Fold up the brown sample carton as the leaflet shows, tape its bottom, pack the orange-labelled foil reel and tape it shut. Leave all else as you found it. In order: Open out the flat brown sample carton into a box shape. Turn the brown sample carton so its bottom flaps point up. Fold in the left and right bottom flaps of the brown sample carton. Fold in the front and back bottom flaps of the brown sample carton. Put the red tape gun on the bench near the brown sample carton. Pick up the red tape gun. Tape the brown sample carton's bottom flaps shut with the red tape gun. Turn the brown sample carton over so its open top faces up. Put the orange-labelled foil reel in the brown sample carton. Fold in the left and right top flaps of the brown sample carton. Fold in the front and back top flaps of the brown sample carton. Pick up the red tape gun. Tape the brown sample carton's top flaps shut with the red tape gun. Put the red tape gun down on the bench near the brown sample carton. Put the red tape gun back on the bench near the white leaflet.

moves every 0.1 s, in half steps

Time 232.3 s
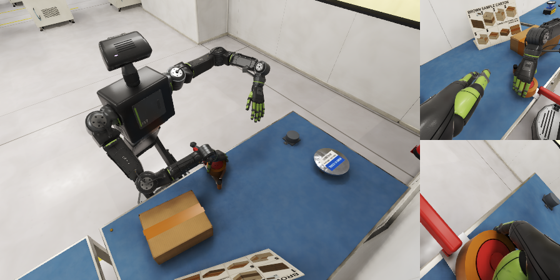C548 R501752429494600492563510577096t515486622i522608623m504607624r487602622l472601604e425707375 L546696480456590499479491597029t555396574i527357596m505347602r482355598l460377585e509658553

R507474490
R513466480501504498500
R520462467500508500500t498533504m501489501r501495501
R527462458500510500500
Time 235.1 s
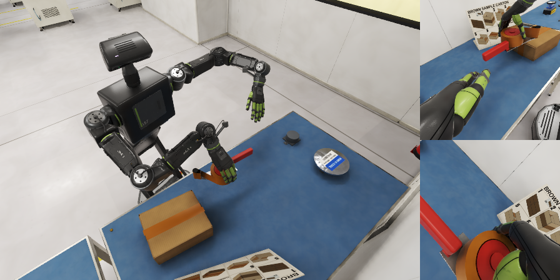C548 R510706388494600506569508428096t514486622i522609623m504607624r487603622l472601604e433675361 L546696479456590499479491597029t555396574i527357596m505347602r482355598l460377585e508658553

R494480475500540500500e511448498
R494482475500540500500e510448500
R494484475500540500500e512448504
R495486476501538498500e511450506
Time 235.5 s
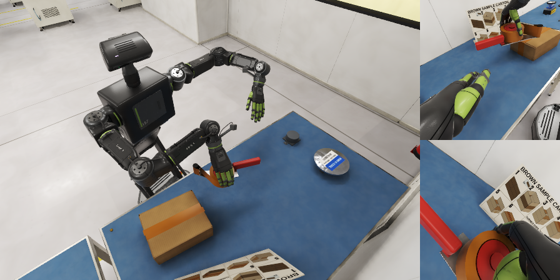C548 R509704384495600507547508412096t514486622i522609623m504607624r487603622l472601604e435664361 L546696479456590499479491597029t555396574i527357596m505347602r482355598l460377585e508658553

R495486476501540498500e511452508
R494486475500540500500t499530504r500494501e512456511 Le502502497
R494486475500540500500m502488501e514460515
R494488475500540500500e512460517
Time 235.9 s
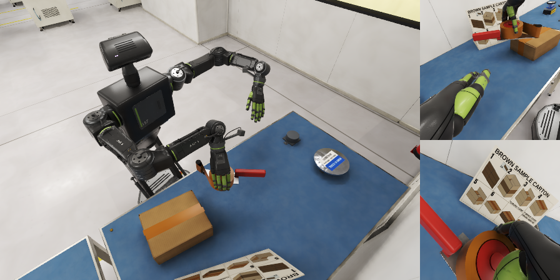C548 R509702378498600509514509401096t514486622i522608623m504607624r487603622l472601604e437655362 L546696479456590499479491597029t555396574i527357596m505347602r482355598l460377585e508658553

R494488475500538500500e511456518
R494488475500538500500e514464521
R494486475500540500500e513470522
R494488475500538500500e513476522
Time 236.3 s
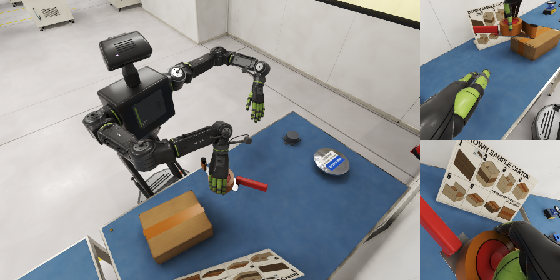C548 R508700373501600509488509401096t514486622i522608623m504607624r487602622l472601604e439647366 L546696480456590499479491597029t555396574i527357596m505347602r482355598l460377585e508658553

R494490481498534499500e514490521
R495488484498526499500e511496516
R494492491500514500500
Rt499529505m501488502r501493501
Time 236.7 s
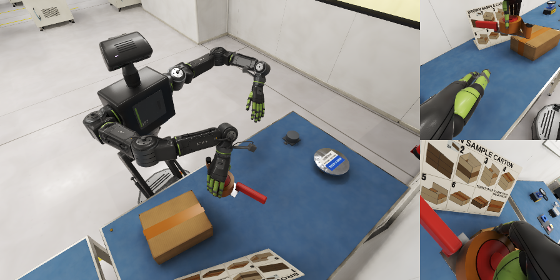C548 R508699368503600508465508407096t514486622i522608623m504607624r487603622l472601604e441645368 L546696479456590499479491597029t555396574i527357596m505347602r482355598l460377585e508658553

hold
hold
Rt500531505i498483504m501490501 B501502499
B505509497
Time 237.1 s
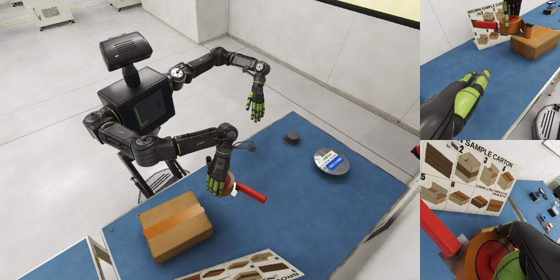C548 R508699369503600508464508407096t514483621i522606624m504605625r487601622l472601604e441645369 L546696479456590499479491597029t555396574i527357596m505347602r482355598l460377585e509658553

B511518494
B516527491
B521535488
B526542486
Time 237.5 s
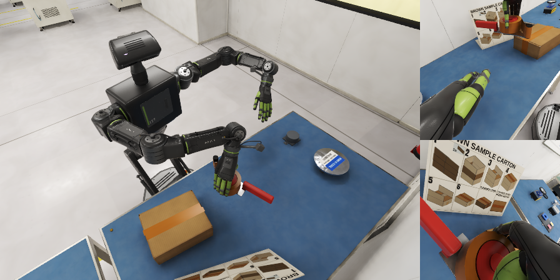C548 R515699369503600508463509408096t514484622i521606624m504606625r487601622l472601604e451645372 L555696479456590500481491598029t555396574i527357596m505347602r482355598l460377585e524659554

B528547484
B530551482
B531551482
B532551483
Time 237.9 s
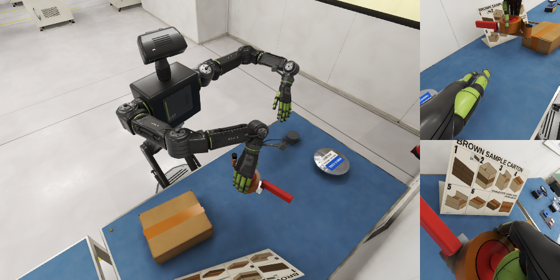C548 R537699372503600508457508410096t515484622i521606624m504606625r487601622l472601604e470645377 L584696479456590502487491599029t555396574i527357596m505347602r482355598l460377585e552658555

B530550483
Rt500531505i498485504 B528546484
B524540486
B520534488
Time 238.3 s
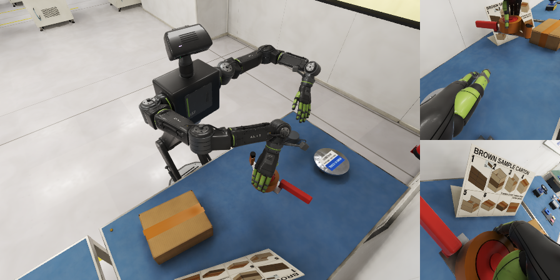C548 R556699372503600507453508412096t515484622i521607623m504606625r487601622l472601604e488645380 L608696477456590504492491599029t555396574i527357596m505347602r482355598l460377585e579658555

B516526491
B510517494
B504508497
hold
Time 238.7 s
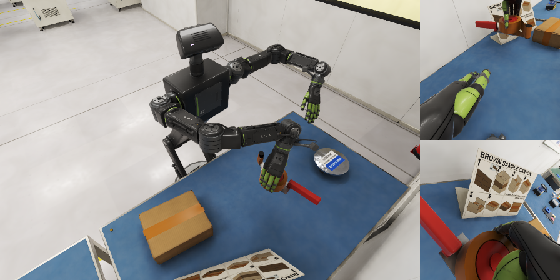C548 R563699372504600507451508413096t515484622i521607623m504606625r487601622l472601604e495645381 L617696476456590505494491599029t555396574i527357596m505347602r482355598l460377585e590658555

hold
hold
hold
hold
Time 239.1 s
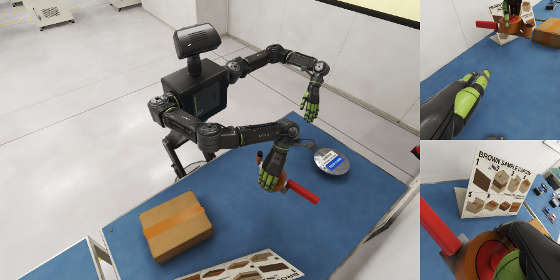C548 R562699372504600507451508413096t515484622i521607623m504606625r487601622l472601604e496645382 L615696476456590505494491599029t555396574i527357596m505347602r482355598l460377585e590658554

hold
hold
hold
hold
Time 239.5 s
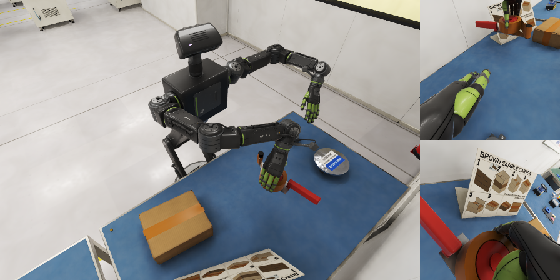C548 R562699372504600507451508413096t515484622i521607623m504606625r487601622l472601604e496645382 L616696476456590505494491599029t555396574i527357596m505347602r482355598l460377585e590658554

R496520500t499530505i499484504m500490501
R497548501
R497572501
R498580499
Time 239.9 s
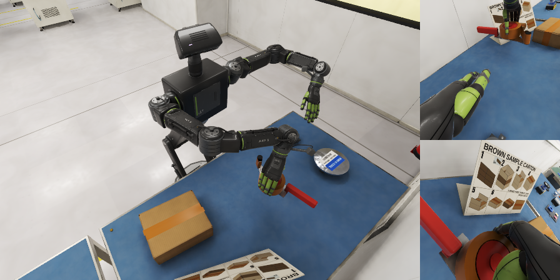C548 R562709372504600508451508413096t515484622i521606624m504606625r487601622l472601604e496651381 L616696476456590505494491599029t555396574i527357596m505347602r482355598l460377585e590658554

R496584498
R495584497e504564505
R494584499e507576508
R496584500501502498500e504574514
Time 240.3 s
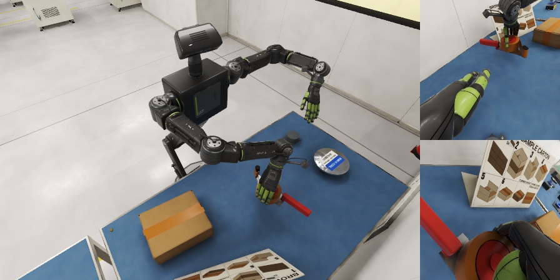C548 R562726372504600508451509413096t515484622i521606624m504606625r487601622l472601604e497665382 L616696476456590505494491599029t555396574i527357596m505347602r482355598l460377585e590658554

R498584499e509570521
R496582498
R496566500
R496544500
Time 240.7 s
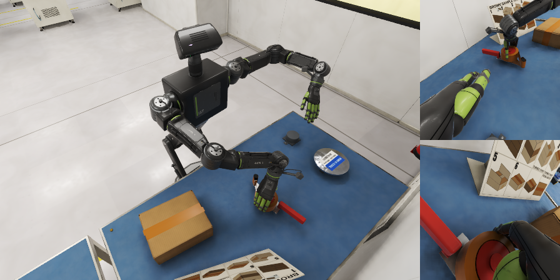C548 R562747371504600508451509414096t515484622i521606624m504606625r487601622l472601604e498678386 L616696476456590505494491599029t555396574i527357596m505347602r482355598l460377585e590658554

R497530501t498530505i499486504m501490501r500493501e504532518
R496520503
R495508502
hold
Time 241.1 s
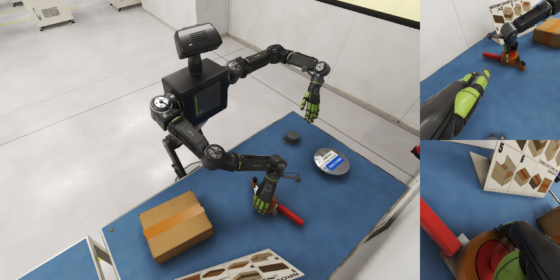C548 R562752372504600508451509413096t514484622i522608623m504606625r487601622l472601604e498683388 L616696476456590505494491599029t555396574i527357596m505347602r482355598l460377585e590658554

hold
R498496499
R498498499t499522505i499488504m501493501r501495501
R497498501t500507502i500496501m500498500r500498500
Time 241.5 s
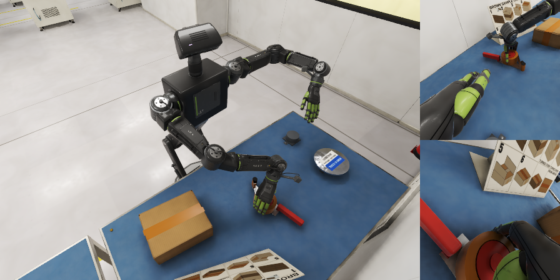C548 R562753371505600508451510414096t514484621i522609623m504605625r487601622l472601604e498683388 L616696476456590505494491599029t555396574i527357596m505347602r482355598l460377585e590658554

Rt500499500i500500499m500501500r500501500l500501500
Rt501498500i500505498m500504499r500503500l500502499
Rt500497499i500504497m500506497r500505499l500504497
Rt501492495i499514490m500513492r500517492l500514490
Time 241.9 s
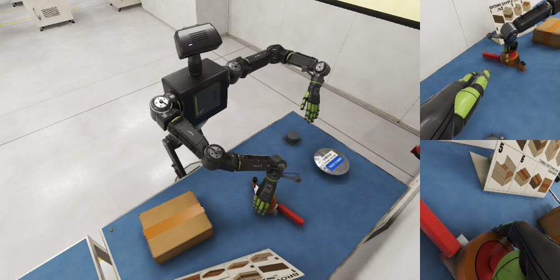C548 R562753371505600508451510414096t514479619i522612622m504609624r487604622l472602604e498683388 L616696476456590505494491599029t555396574i527357596m505347602r482355598l460377585e590658554

Rt501489492i499514489
Rt501493494i499511491r501512494
Rt499500499i500499500r501505497l499506495
Ri500495504
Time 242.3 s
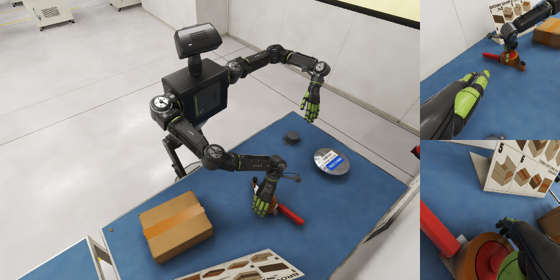C548 R562753371505600508451509413096t515472614i521623614m504619617r488620614l472614595e498683388 L616696476456590505494491599029t555396574i527357596m505347602r482355598l460377585e590658554

Rt500502501
Rt501502500
Rt501502500i500499500
hold
R497496501
R497482501
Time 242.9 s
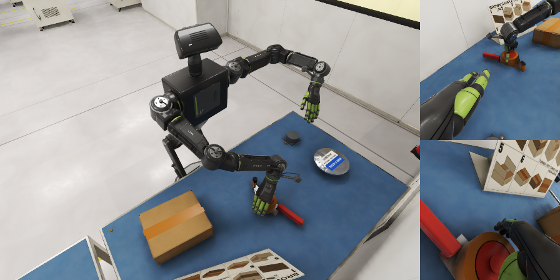C548 R562752371505600508451509414096t515475615i521619616m504619617r488620613l472615594e498683388 L616696476456590505494491599029t555396574i527357596m505347602r482355598l460377585e590658554

R497466501
R496446500
R495430502499498502500
R482424508500492504500
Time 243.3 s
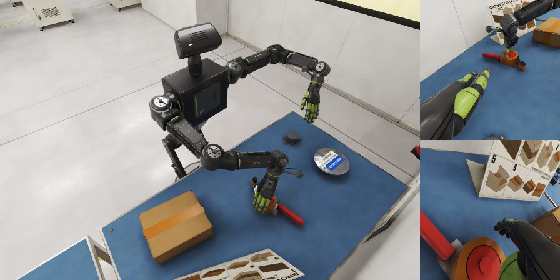C548 R562742371504600508451509413096t515475615i521619616m504619617r488620613l472615594e496678385 L616696476456590505494491599029t555396574i527357596m505347602r482355598l460377585e590658554

R467424519502484505500
R449432527502474508500e463452455
R435440536501464510500e458432452
R428444541502460513500e463412460
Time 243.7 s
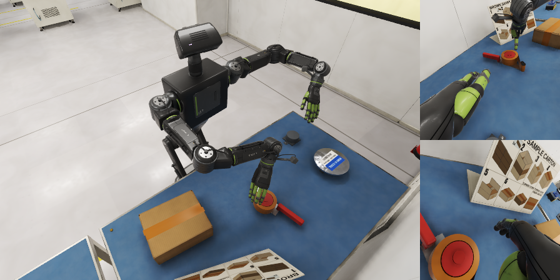C548 R552727377497600508468507405096t515475615i521619616m504619617r488620613l472615594e488667375 L616696476456590505494491599029t555396574i527357596m505347602r482355598l460377585e590658554

R424446543503460515500e464412469 Le502504496
R424444543503460515500e462414477
R427442543501460514500e465402488
R426450540501460514500e470396502
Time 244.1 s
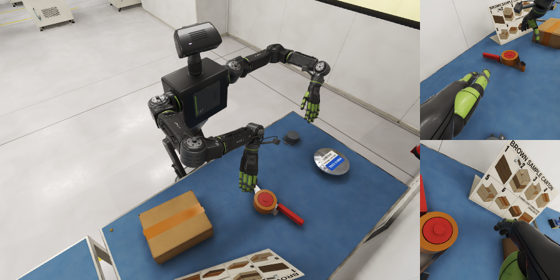C548 R538716385487599507494506400096t515475615i521619616m504619617r488620613l472615594e480647369 L616695476456590505494491599029t555396574i527357596m505347602r482355598l460377585e590658554

R426450540503460515500e463418501
R435452536502466513500e465450497
R448464529501474510500e474456502
R471478516503486506500
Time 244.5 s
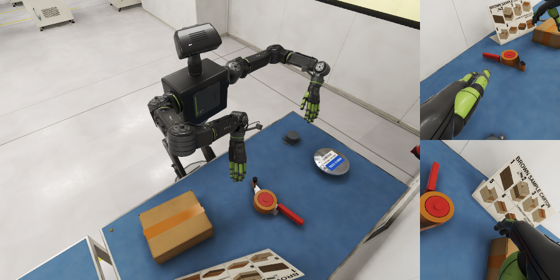C548 R522706393476597501522507403096t515475615i521619616m504619617r488620613l472615594e472632370 L616696476456590505494491599029t555396574i527357596m505347602r482355598l460377585e590658554

R490492506503494504500
hold
hold
hold
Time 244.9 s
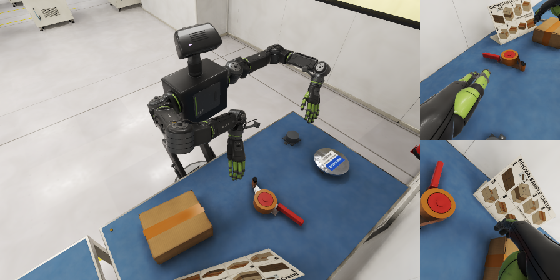C548 R521705394474597502524508403096t515475615i521619616m504619617r488620613l472615594e472631370 L616696476456590505494491599029t555396574i527357596m505347602r482355598l460377585e590659554

hold
hold
hold
hold
